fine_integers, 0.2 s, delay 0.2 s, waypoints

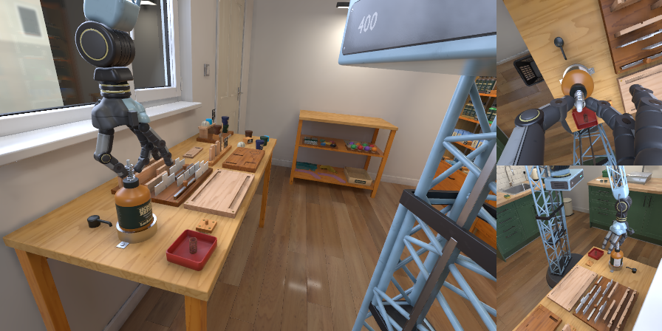R 570 -342 205, -3 -3 -100, -64 -76 4, 17, tips 0 -21 176, 30 97 176, 0 20 178, -30 95 176. Camera 319 220 454, -9 -92 -38, -100 7 7
56990,-34216,20541,29120,-10648,-284,1737,0,-2079,17586,3034,9692,17604,0,1988,17776,-3034,9456,17639

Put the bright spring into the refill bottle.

56991,-34227,21523,29023,-10806,-319,4127,0,-3488,17568,3034,11706,16297,0,3300,17781,-3034,11166,16734
